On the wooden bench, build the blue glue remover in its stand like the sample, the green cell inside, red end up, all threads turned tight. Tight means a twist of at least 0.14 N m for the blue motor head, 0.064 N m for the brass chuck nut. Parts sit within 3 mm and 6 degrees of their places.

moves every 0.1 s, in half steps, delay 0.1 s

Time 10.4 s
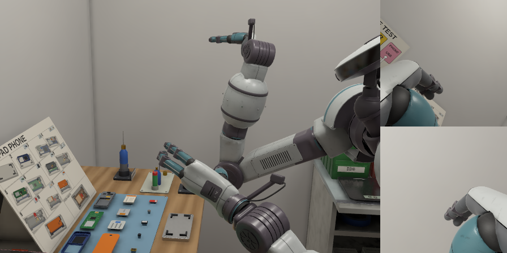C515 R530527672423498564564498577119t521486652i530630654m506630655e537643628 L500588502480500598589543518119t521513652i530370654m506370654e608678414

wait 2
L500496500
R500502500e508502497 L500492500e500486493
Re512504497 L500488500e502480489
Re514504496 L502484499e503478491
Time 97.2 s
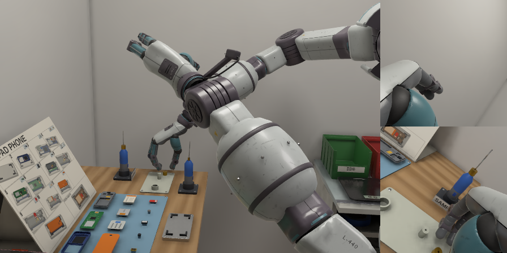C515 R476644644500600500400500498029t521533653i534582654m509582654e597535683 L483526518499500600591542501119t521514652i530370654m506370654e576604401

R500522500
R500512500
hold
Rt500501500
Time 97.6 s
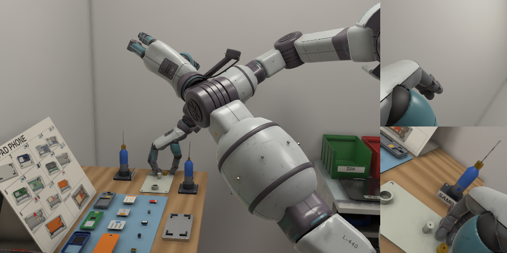C515 R476648644500600500400500498029t521533653i534582654m509582654e596538682 L483526518499500600591543501119t521514652i530370654m506370654e576604401

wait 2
Rt500503500i500497500m500497500
Rt500504500i500496500m500495500
Rt500504500i500495500
Rt500504500i500495500m500495500
Rt500504500i500495500m500495500
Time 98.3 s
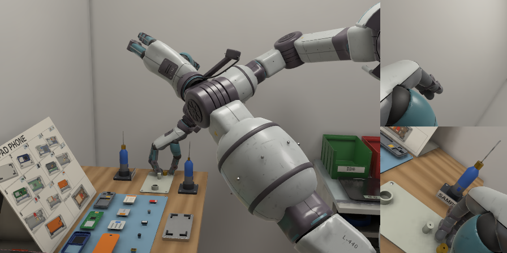C515 R476648644500600500400500498021t522537653i534578655m509578654e596538682 L483526518499500600591542501119t521514652i530370654m506370654e576604401

Rt500504500i500495500m500495500
Rt500504500i500495500m500495500
Rt500504500i500495500m500495500
Rt500504500i500495500m500495500
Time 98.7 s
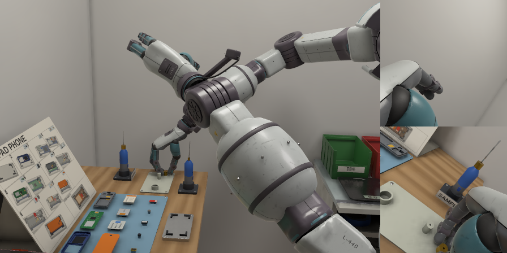C515 R476648644500600500400500498011t522541653i534572655m509572654e596538682 L483526518499500600591542501119t521514652i530370654m506370654e576604401

Rt499500500i500495500m500499500
Rt500502499i500499499m500499499
Rt500506499i499498499m500498499
Rt501510497m500496498
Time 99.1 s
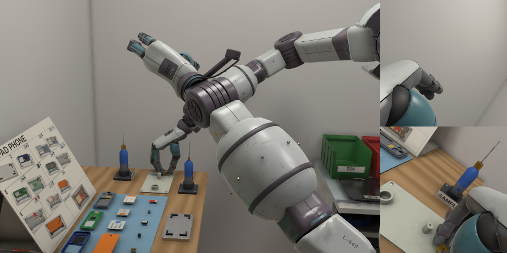C515 R476648644500600500400500498008t521541653i534569655m509570654e596538682 L483526518499500600591542501119t521514652i530370654m506370654e576604401

Ri499497499
R500490500
R500470500i499495498m499496498e506480506
R502450499500490500500e507466507
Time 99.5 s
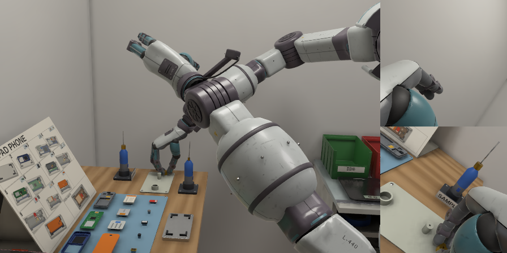C515 R476647644500600500400500498006t522544653i534570655m509570654e597538683 L483526518499500600591542501119t521514652i530370654m506370654e576604401

R502440496500472500500e507454507
R504438495500460500500e502446506
R502436496499458498500
R504438495499458498500
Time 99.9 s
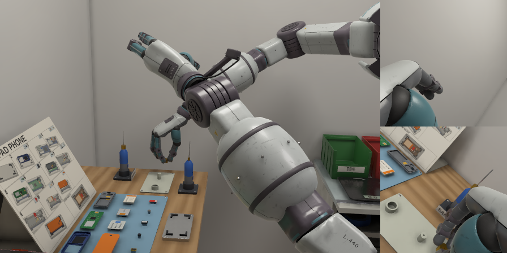C515 R476634644499600501403500477005t522544653i534569654m508569654e598528684 L483526518499500600590543501119t521514652i530370654m506370654e577604401

R505438492499456498500
R505438490499454498500e515512505
R507438486499446498500e514536503
R512440485499438498500e503538498
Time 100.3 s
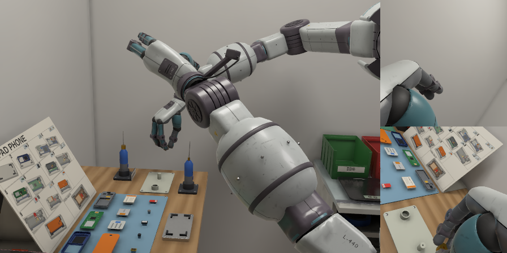C515 R477620642500600501416500446005t522544653i534569654m508569654e601526686 L483526518499500600590543501119t521514652i530370654m506370654e577604401

R514444481499430498500e483524492
R513446475497424499500e464508485
R517454470498422497500e451504479
R517452468498420497500e443498475
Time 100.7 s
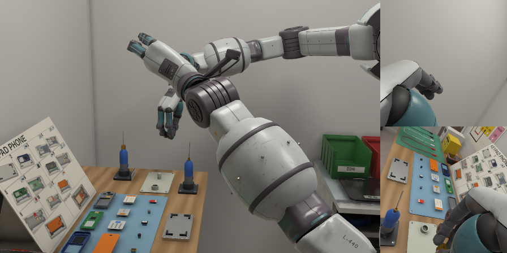C515 R481608637499600500455500411005t522544653i534569654m508569654e599531684 L483526518499500600591542501119t521514652i530370654m506370654e576604401

R519458467500420496500e438496471
R521464465501420497500e436496467
R522468464501420497500e438494466
R523472462501422497500e439492463
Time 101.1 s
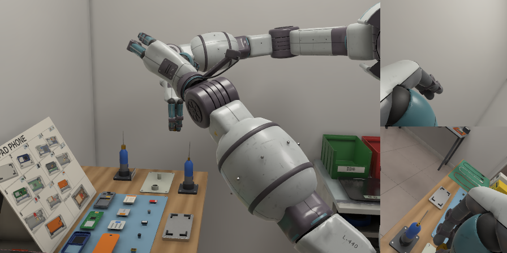C515 R485599630498600500513500401005t522544653i534569654m508569654e587530679 L483526518499500600590543501119t521514652i530370654m506370654e576604401

R523482462502422496500e437488462
R520486468502420496500e439482461
R519494471502420496500e442488461
R517494470501420497500t499507498e449492464
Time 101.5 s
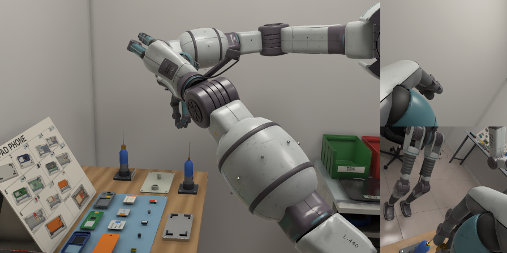C515 R490595623499600500566501425005t522544653i534569654m508569654e576528672 L483526518499500600591542501119t521514652i530370654m506370654e577604401

R518496469501420497500e454492465
R519498467502422499500e458476468
R519498467502424499500e461452468
R520502468503426498500e463442469
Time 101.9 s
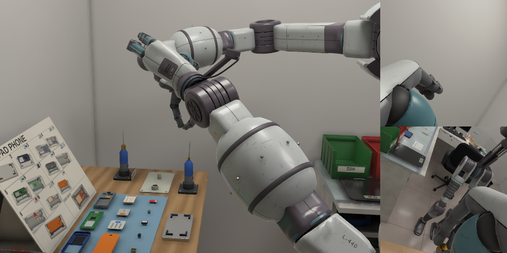C515 R494594616499600499597501474005t521544653i534569654m508569654e567525666 L483526518499500600590543501119t521514652i530370654m506370654e576604401

R515502476503444498500e475454476
Re487476487
hold
R501504502499500498500
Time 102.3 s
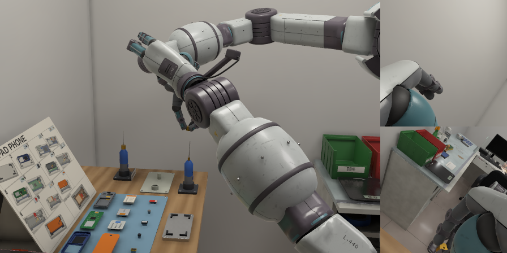C515 R497595612500600500600500506005t521544653i534569654m508569654e562515661 L483526518499500600590543501119t521514652i530370654m506370654e577604401

R500500500
hold
hold
hold
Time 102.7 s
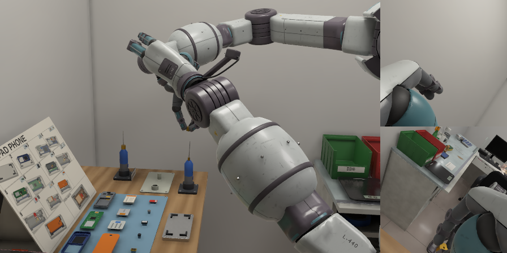C515 R497595613500600500600500506005t521544653i534569654m508569654e562515661 L483526518499500600591543501119t521514652i530370654m506370654e576604401

R501514502
R502528503
R502534503
R501532502
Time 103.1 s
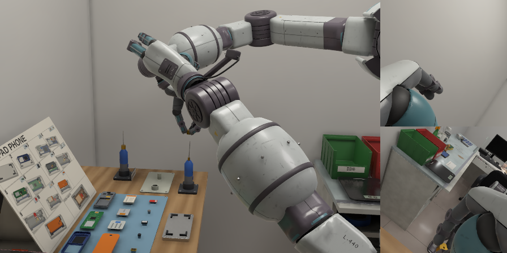C515 R497599613500600500600500506005t521544653i534569654m508569654e562517661 L483526518499500600591542501119t521514652i530370654m506370654e577604401

R502530499
R502530499
R500532500e495508496
R500532500
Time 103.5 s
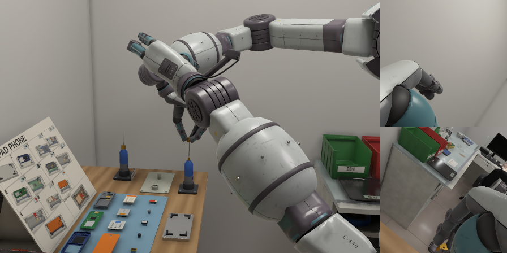C515 R497606613500600500600500506005t521544653i534569654m508569654e561521661 L483526518499500600591542501119t521514652i530370654m506370654e576604401

R502532499
R502532499
R502532499
R502532499
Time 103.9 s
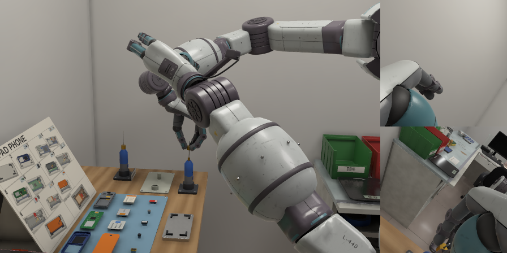C515 R497613613500600500600500506005t521544653i534569654m508569654e560523660 L483526518499500600591542501119t521514652i530370654m506370654e576604401

R502530499
R502530499e498508497
R503526501
R501520502501506502500
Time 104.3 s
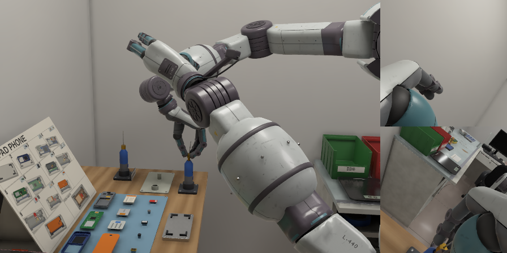C515 R498619612500600500600500506005t521544653i534569654m508569654e560527659 L483526518499500600591542501119t521514652i530370654m506370654e576604401

R501514502501542502500
R501508502500582500500e532516527
R501504502500600500500i499495498m500499500e548512541
R503500501498604501500t502509498i499497499m500498499
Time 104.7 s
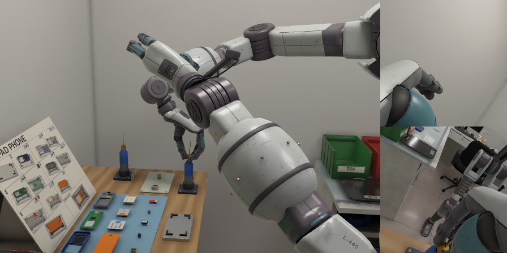C515 R497621613500600501594501466005t521543653i534568654m508568653e562529662 L483526518499500600591542501119t521514652i530370654m506370654e577604401

R504500500498604501500e573508558
R503496501497604502500
R503496501497604502500e588496560
R503498501497604502500
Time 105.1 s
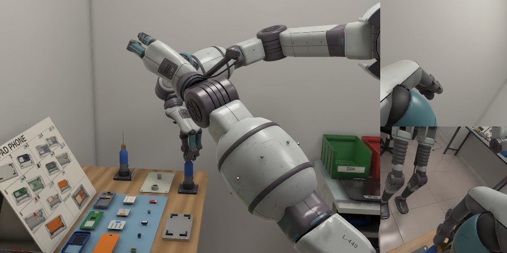C515 R497622613500600502544502410005t521543653i533568654m508568653e576531672 L483526518499500600591542501119t521514652i530370654m506370654e576604401

R503496501497602502500e593484552
R503496501497600502500
R502496499496586505500
R502496499496568505500t501508498i499495499m500496499e553478523
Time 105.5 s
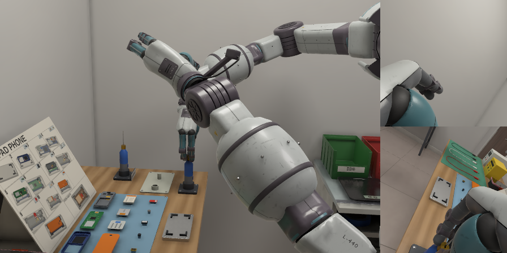C515 R498622613501600502471502404005t521544653i534569654m508569653e594528683 L483526518499500600590543501119t521514652i530370654m506370654e576604401

R502498499498560504500
R501498497498558501500
R501498497498552501500
R501498497499548503500
